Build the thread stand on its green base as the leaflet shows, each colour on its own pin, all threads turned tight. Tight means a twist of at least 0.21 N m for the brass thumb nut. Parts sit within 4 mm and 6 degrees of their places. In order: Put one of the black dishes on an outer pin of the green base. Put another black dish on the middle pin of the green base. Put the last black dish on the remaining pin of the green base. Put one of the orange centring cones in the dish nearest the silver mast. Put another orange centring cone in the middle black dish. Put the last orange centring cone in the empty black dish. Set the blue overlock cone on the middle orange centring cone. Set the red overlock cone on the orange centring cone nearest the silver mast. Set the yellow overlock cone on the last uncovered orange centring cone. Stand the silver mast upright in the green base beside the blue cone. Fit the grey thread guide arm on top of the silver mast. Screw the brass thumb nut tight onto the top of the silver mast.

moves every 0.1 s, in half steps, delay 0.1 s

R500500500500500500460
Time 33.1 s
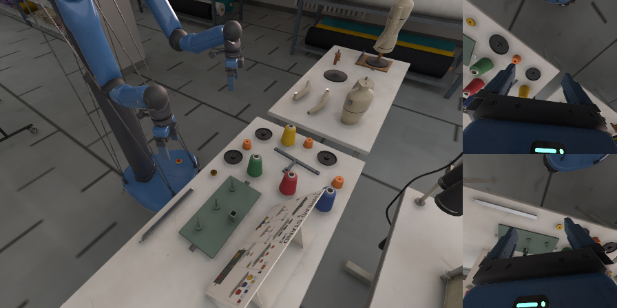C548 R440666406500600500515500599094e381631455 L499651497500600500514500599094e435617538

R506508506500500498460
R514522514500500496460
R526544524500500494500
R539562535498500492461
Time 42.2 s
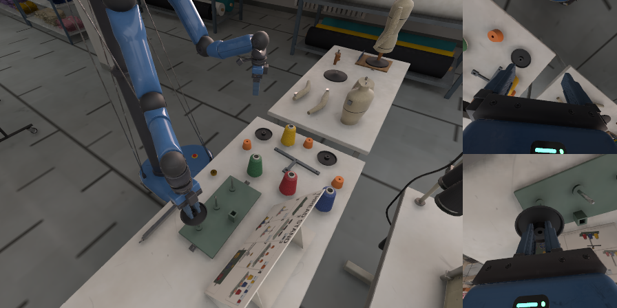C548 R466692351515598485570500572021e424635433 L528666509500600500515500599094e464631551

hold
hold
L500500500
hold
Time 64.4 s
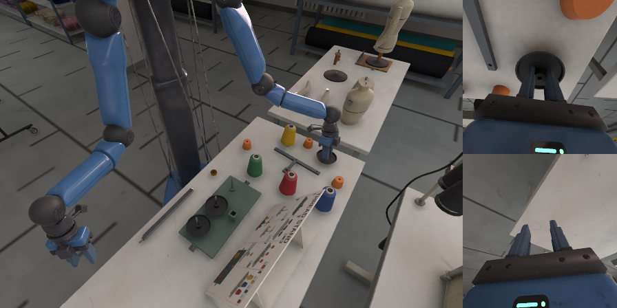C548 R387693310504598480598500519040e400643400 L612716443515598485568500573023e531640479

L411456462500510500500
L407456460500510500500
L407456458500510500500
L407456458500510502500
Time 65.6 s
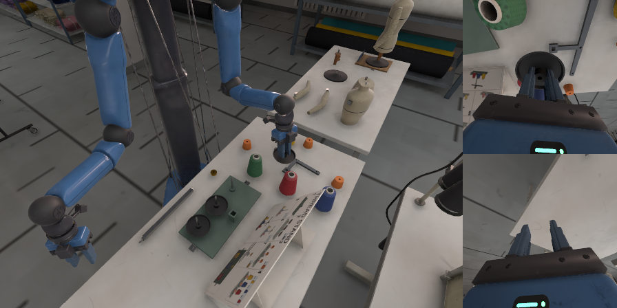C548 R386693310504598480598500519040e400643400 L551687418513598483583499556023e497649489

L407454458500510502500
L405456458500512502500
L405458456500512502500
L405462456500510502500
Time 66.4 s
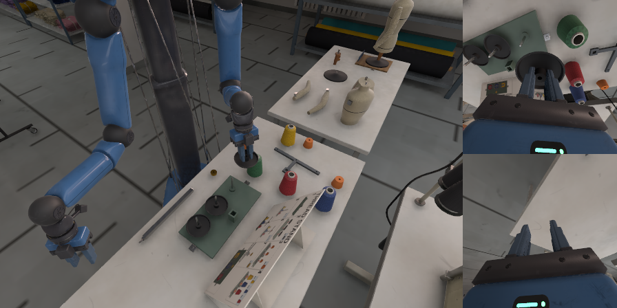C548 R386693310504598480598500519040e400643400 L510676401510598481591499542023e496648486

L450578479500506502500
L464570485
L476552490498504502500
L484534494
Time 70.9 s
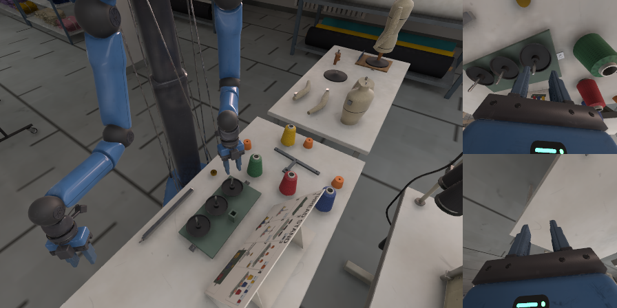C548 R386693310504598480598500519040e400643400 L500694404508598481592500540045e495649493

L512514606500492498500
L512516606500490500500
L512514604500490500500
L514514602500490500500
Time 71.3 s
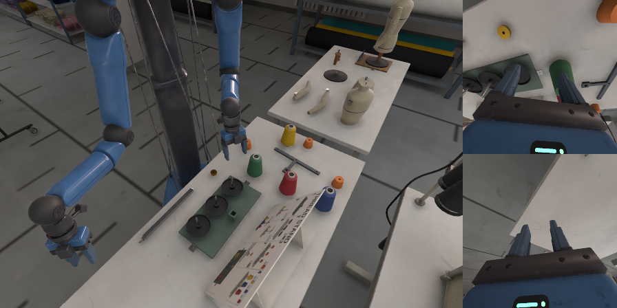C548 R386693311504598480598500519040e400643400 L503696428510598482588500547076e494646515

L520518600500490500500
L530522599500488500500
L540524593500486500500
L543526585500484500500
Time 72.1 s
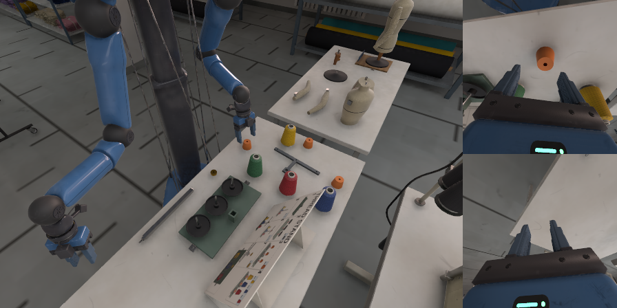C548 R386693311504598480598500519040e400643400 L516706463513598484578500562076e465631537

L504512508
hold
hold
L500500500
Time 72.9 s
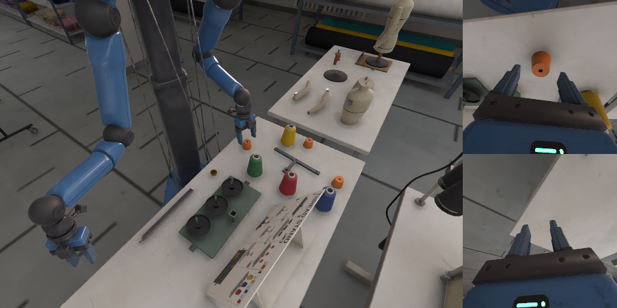C548 R386693310504598480598500519040e400643400 L517712464513598484578500563076e461631534

L500534502
L500530502
L500524500500500498460
L500514500500500500460
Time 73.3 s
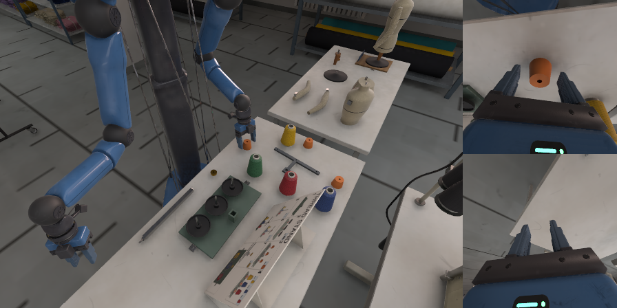C548 R386693311504598480598500519040e400643400 L517719465513598484578500563076e462632532

L500506500500500500460
hold
L500500500500500500463
hold
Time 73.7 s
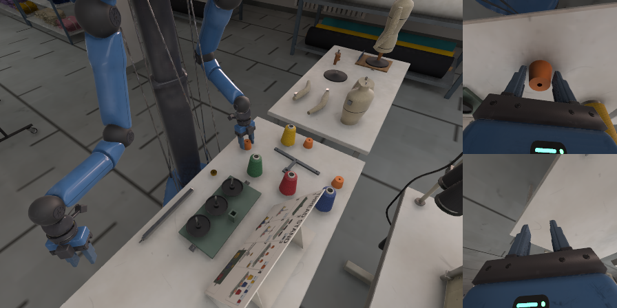C548 R386693310504598480598500519040e400643400 L517720465513598484578500563046e463633532

hold
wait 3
L496482492
L492466482500502500500
L485464460500506500500
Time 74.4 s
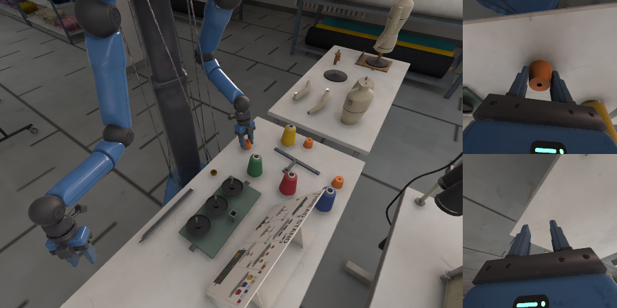C548 R386693310504598480598500519040e400643400 L517719464513598484578500563044e464633533

L475470438500508500500
L467472421500510500500
L461470411500512500500
L458466403500514502500
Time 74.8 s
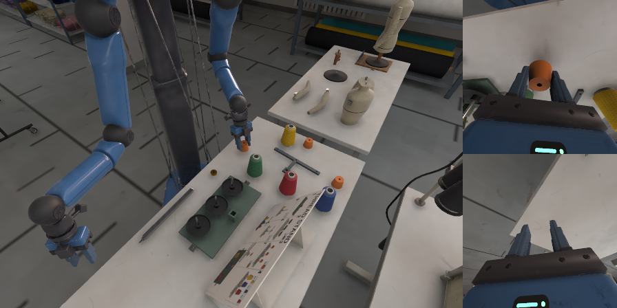C548 R386693311504598480598500519040e400643400 L512712452513598483581499558044e482636536

L458466401500514502500
L458466403500514500500
L458466405500514500500
L458464403500512502500
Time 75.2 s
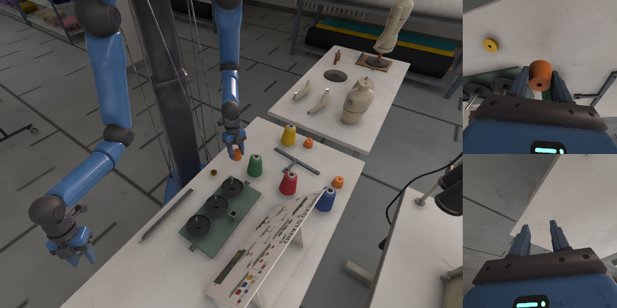C548 R386693310504598480598500519040e400643400 L502704430511598482587499550044e495644521

L460464403500512502500
L460466403500514500500
L460466403500514500500
L458464403500512500500
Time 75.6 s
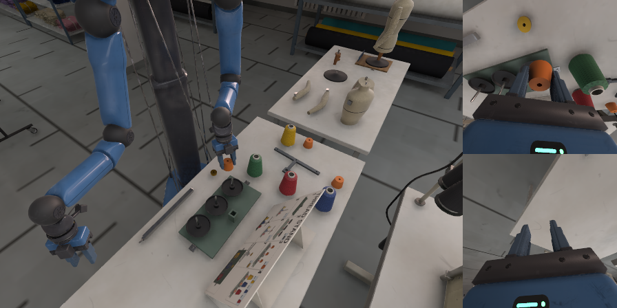C548 R386693311504598480598500519040e400643400 L493697409509598481591500541044e496648499

L458464403500512500500
L458464403498514500500
L460466405498514502500
L460466405500512502500
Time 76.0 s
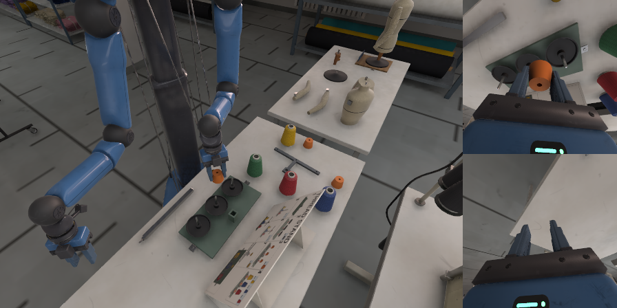C548 R386693310504598480598500519040e400643400 L483689388507598481595499532044e493647477

L458466403500512500500
L458478403500514500500
L460498405498514500500
L463522417498512500500
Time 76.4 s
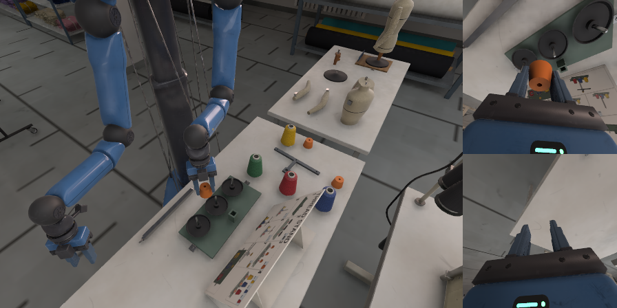C548 R386693310504598480598500519040e400643400 L474683367505598481597499522044e487640455

L473542440498508502500
L483546462498504502500
L492538480498502500500
L498526492500502500500
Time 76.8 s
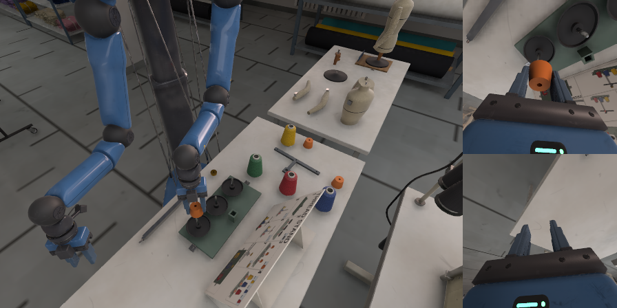C548 R386693310504598480598500519040e400643400 L468690352504598480599500516044e484633442

L500512498
L500502500
hold
hold
L500510500498500500500
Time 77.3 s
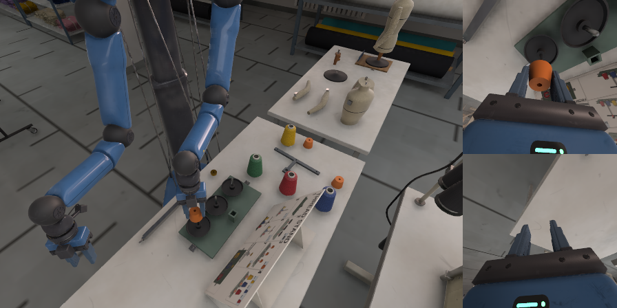C548 R386693310504598480598500519040e400643400 L467694351503598480599500515044e483632441

L500518500496500500500
L500520500
L500520500
L500528500
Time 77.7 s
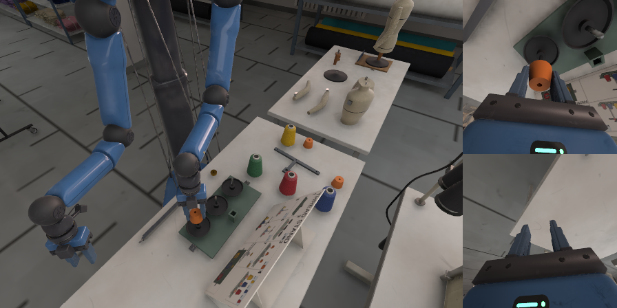C548 R386693310504598480598500519040e400643400 L467697351503598478599500515044e483632441

L500538500
L500542500
L500542500
L500532498
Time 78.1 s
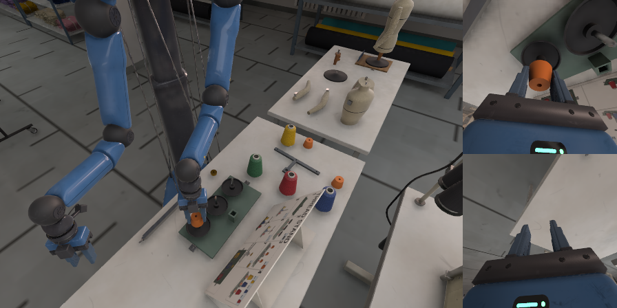C548 R386693311504598480598500519040e400643400 L467705351503598478599500515044e483632440

L500522500
hold
hold
hold
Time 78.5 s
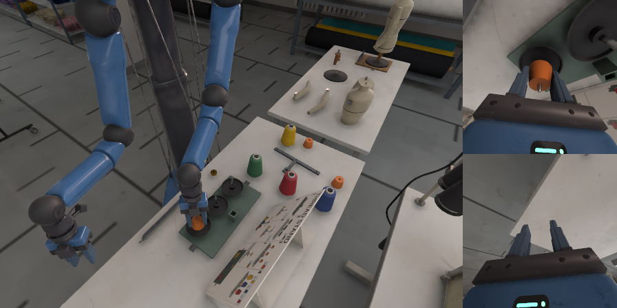C548 R386693311504598480598500519040e400643400 L467709351503598478599500515044e483630439

L502504500500500500518
hold
hold
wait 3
L498486500
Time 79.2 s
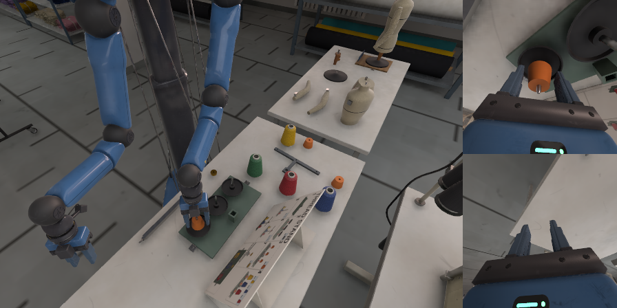C548 R386693310504598480598500519040e400643400 L467710351503598478599500515062e483630439

L498466500
L504442504500500500514
L516422506498498500500
L540428513494496498500
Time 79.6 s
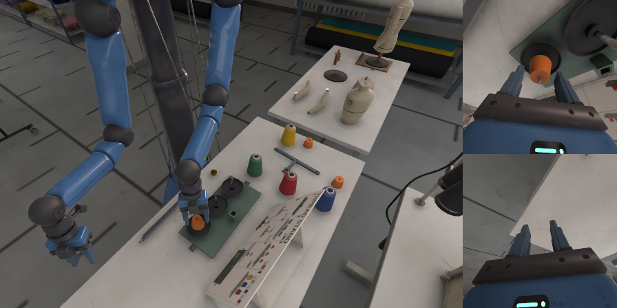C548 R386693310504598480598500519040e400643400 L467703351503597478599500515062e483632441

L574458525490494498500
L595484534488492498500
L605496538486490496500
L605500536486490496500
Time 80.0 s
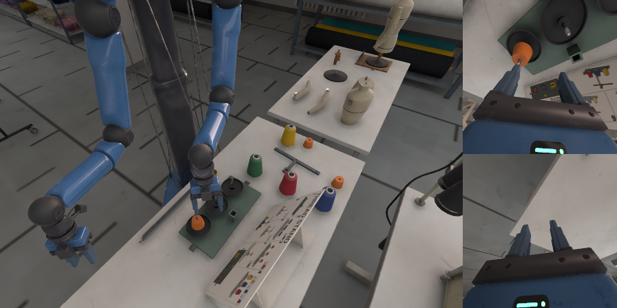C548 R386693310504598480598500519040e400643400 L481693356505596472598500519076e489639452

L603500536486492496500
L601498536486492496500
L601498536486490496500
L603498536488490496500
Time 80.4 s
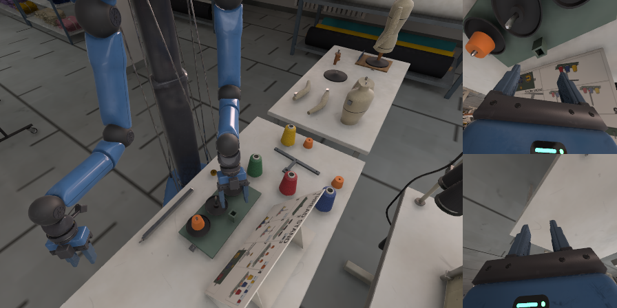C548 R386693310504598480598500519040e400643400 L504692364510592462597500526076e496645466

L603500538490490496500
L603500538490490496500
L601500538492492496500
L601498538494492496500
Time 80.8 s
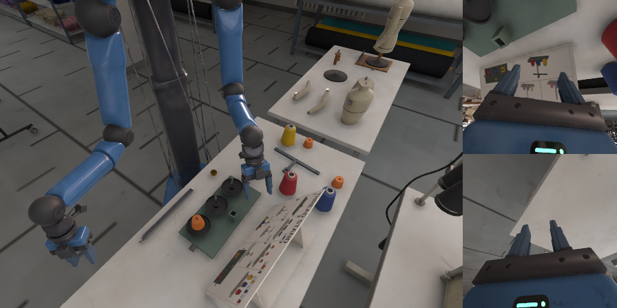C548 R386693311504598480598500519040e400643400 L527692371515588455594501533076e499647475

L601498538496490498500
L601500538498490498500
L601500538498490498500
L601500540500490498500
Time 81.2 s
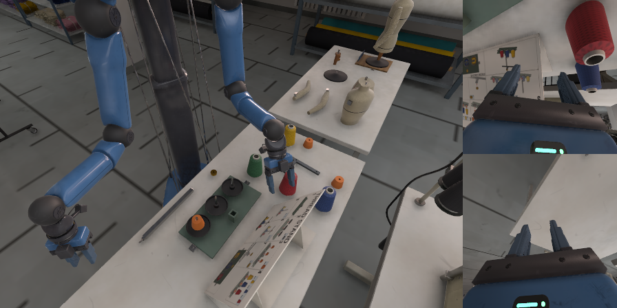C548 R386693311504598480598500519040e400643400 L550692380519586453592500539076e502647478

L601500540502490500500
L601498540502492500500
L601500540504492502500
L601500540506490502500
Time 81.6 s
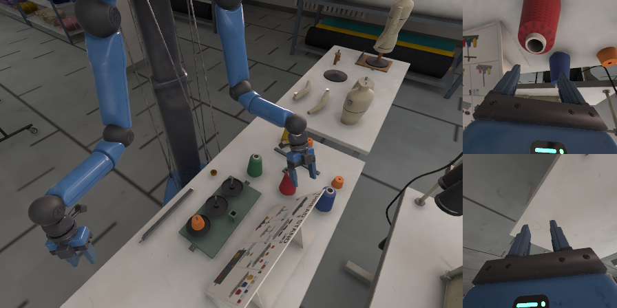C548 R386693311504598480598500519040e400643400 L572692388522586455589500545076e508646476

L599500542506490502500
L599500542506490502500
L599500540506490502500
L597512538506490502500
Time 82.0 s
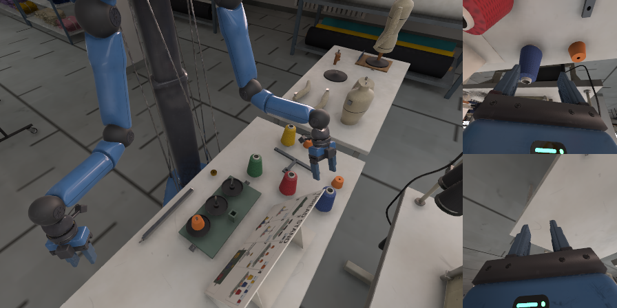C548 R386693310504598480598500519040e400643400 L594692397523589460586500551076e519643472

L589532538506492502500
L570550529504494502500
L544560519
L522556508
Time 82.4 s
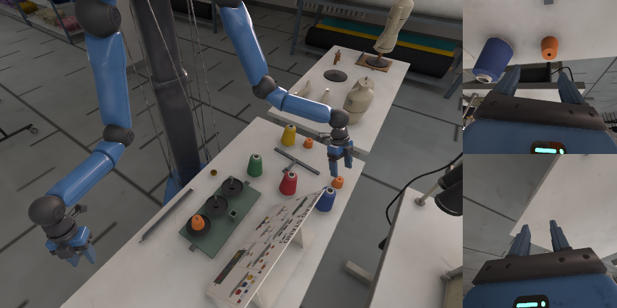C548 R387693310504598480598500519040e400643400 L614699404523591465583500556076e533637468

L508542502500498498500
L500526502
hold
hold
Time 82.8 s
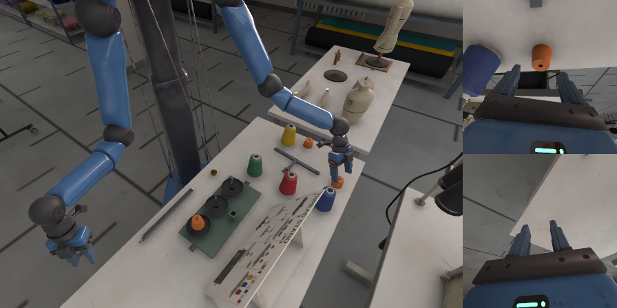C548 R386693310504598480598500519040e400643400 L617709406524591465582500557076e537635467

hold
hold
L500516500
L500532500
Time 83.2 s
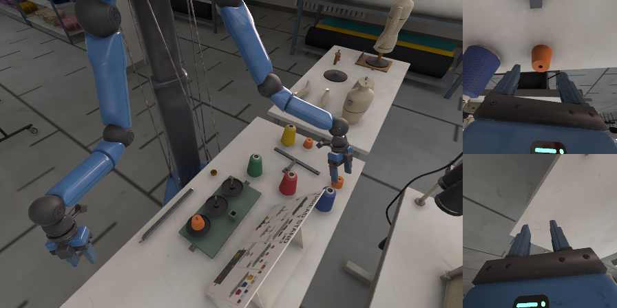C548 R386693311504598480598500519040e400643400 L617709406525590465582500557076e536635467

L500536500
L500536500
L500530500
L500522500500500500460
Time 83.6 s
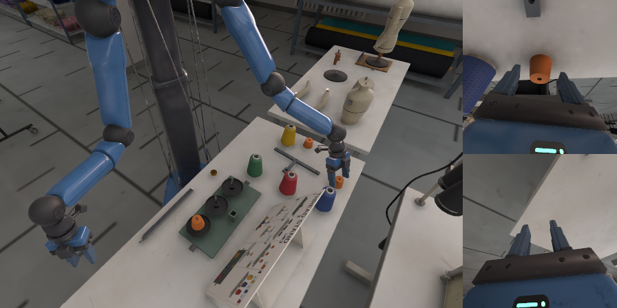C548 R386693310504598480598500519040e400643400 L617717406524590465582500557076e540632465

L500514500500500500460
L500506500500500500460
L498502500500500500460
L500500500500500500473
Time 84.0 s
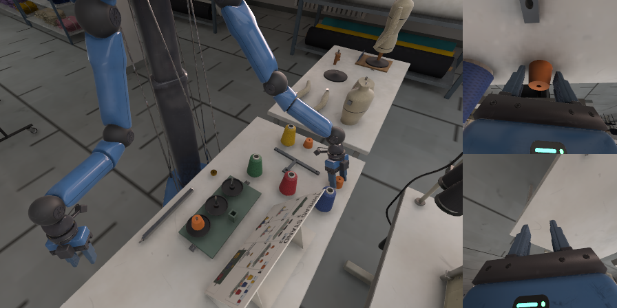C548 R386693310504598480598500519040e400643400 L617720405524591465582500557050e542630463

hold
hold
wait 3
L500480500
L500456500
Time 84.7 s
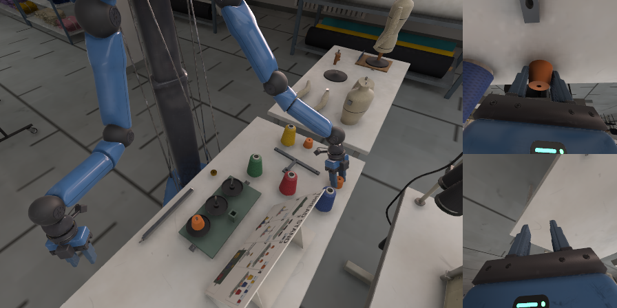C548 R386693310504598480598500519040e400643400 L617720405524591465582500557044e542630463

L498430500
L498410500
L490398498
L478400494500502502500
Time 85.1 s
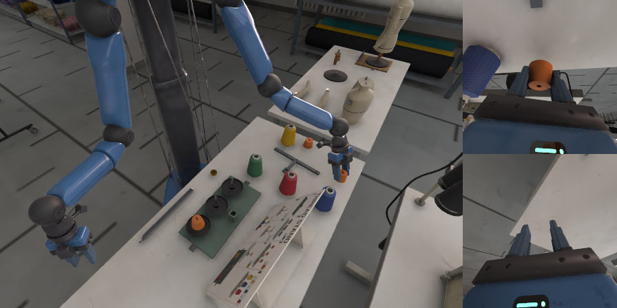C548 R387693310504598480598500519040e400643400 L617706406524591465582500557044e536635467

L452416487500504502500
L426438481500506500500
L408464476500508500500
L398486474500508500500
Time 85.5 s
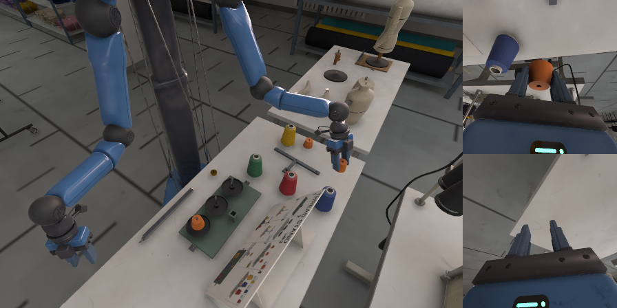C548 R387693310504598480598500519040e400643400 L607688403524591465584500555044e527640470

L394498474500508500500
L394500474500508502500
L396500472500510502500
L396500472500510500500
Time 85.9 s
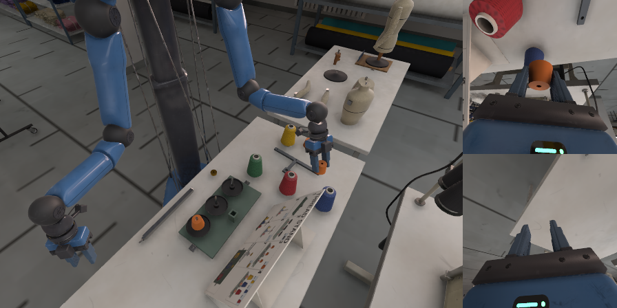C548 R386693310504598480598500519040e400643400 L584686398521591464587500550044e514645474

L396500474500508500500
L396500474500508502500
L396500474498508502500
L396500474498508500500
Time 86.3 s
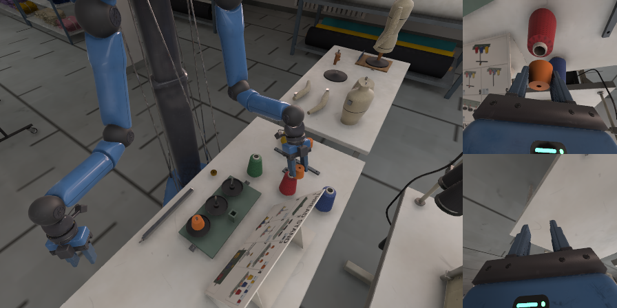C548 R386693310504598480598500519040e400643400 L561686392519591463590499544044e505647478

L396500474500510500500
L396500472500510502500
L396502474500508502500
L396500474500508500500
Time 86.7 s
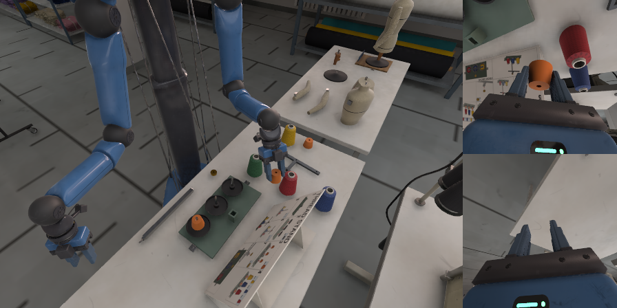C548 R386693311504598480598500519040e400643400 L538686387516591461592500538044e499648482

L394500474500508500500
L396500474500508502500
L396500474500508502500
L396500474500510502500
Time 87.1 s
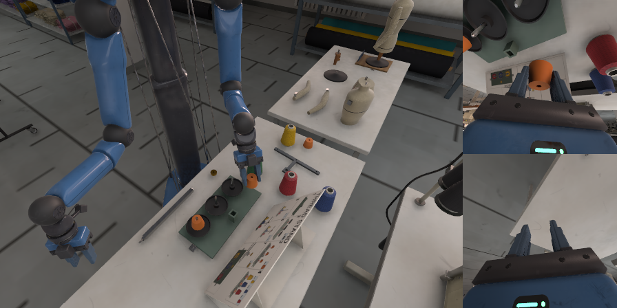C548 R386693310504598480598500519040e400643400 L515686381515591460594499533044e496648482

L398500474500510500500
L402504476500508500500
L420518481500506502500
L440530485500506502500
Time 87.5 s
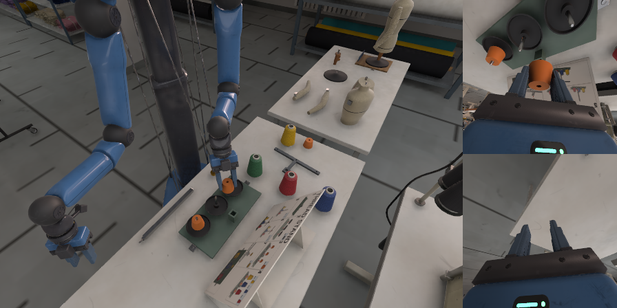C548 R386693310504598480598500519040e400643400 L493686376512591460596499527044e494647478

L464532491
L482526496
L494514498
hold
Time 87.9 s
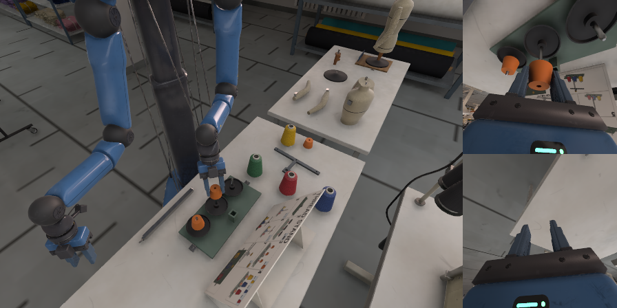C548 R386693310504598480598500519040e400643400 L483693373511591460597500525044e492647475

hold
L500508500
L500518498
L500522498
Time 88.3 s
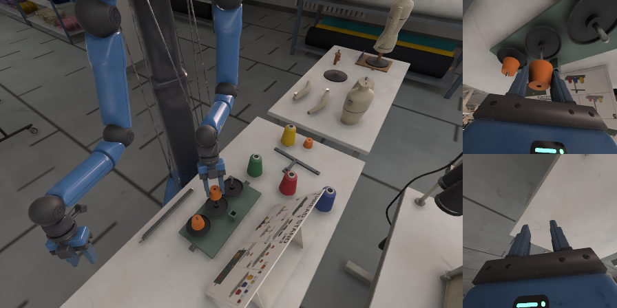C548 R386693311504598480598500519040e400643400 L483694373510591459597500525044e492647475

L500522500
L500528502
L500536500
L500540498
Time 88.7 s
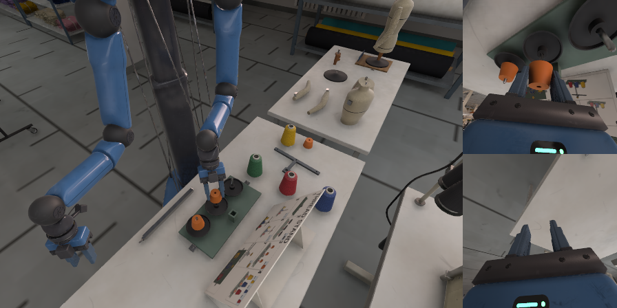C548 R386693311504598480598500519040e400643400 L483700373510591459597500525044e492647476

L500542498
L500534498
L500524500
hold
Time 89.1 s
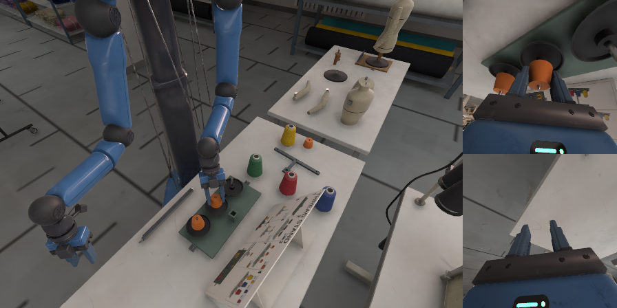C548 R386693311504598480598500519040e400643400 L483708373510591460597500525044e492647475

L500502500
hold
hold
L500500500
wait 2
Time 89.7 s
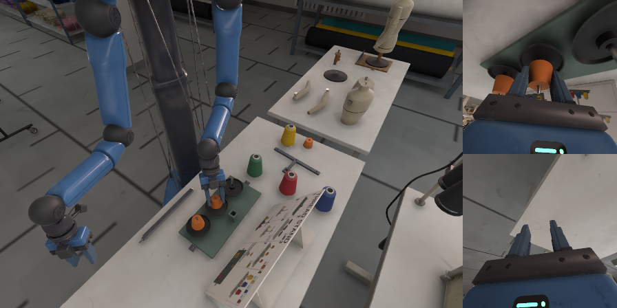C548 R386693311504598480598500519040e400643400 L483709373510591459597500525044e492647475

hold
L500500500500500500518
hold
hold
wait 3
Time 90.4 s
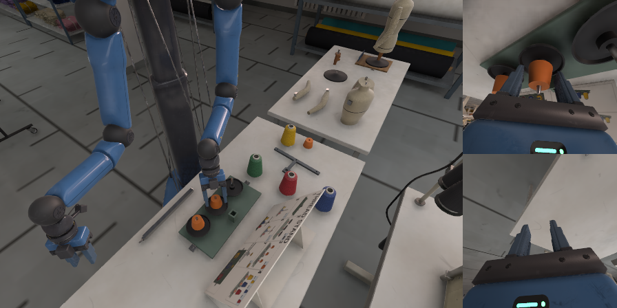C548 R386693310504598480598500519040e400643400 L483709373510591459597500525062e492647475

L500492500
L500472500
L502448502500498500514
L508424506
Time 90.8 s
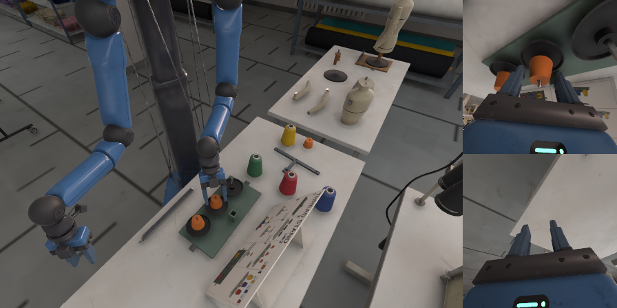C548 R386693310504598480598500519040e400643400 L483705373510591459597500525062e492647475

L522416518500492500500
L549436541502480500500
L573462559504470502500
L585484569506466502500
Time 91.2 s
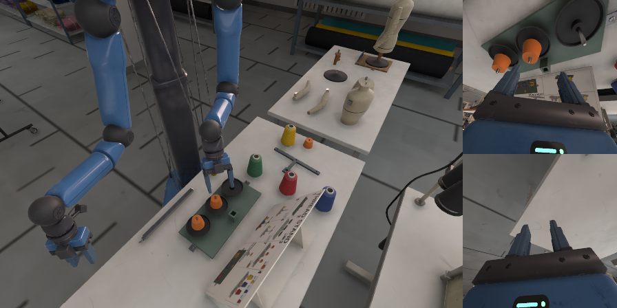C548 R386693310504598480598500519040e400643400 L491690379514591461594500535076e493648479

L589498574506464502500
L589502574504464502500
L587502573504464502500
L587502573506464502500
